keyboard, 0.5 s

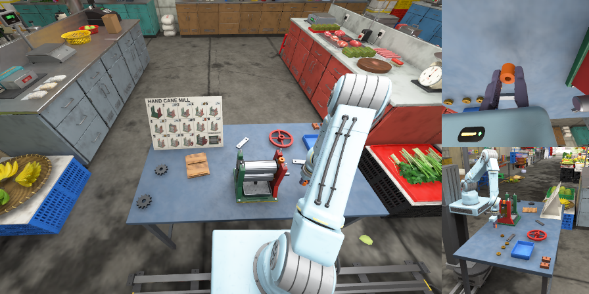R 395 719 395, 1 100 0, -100 0 -5, 22. Base. Head 0 49. Camera 779, 0 76 65, 100 0 0

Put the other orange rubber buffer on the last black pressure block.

> a3 r76 x8
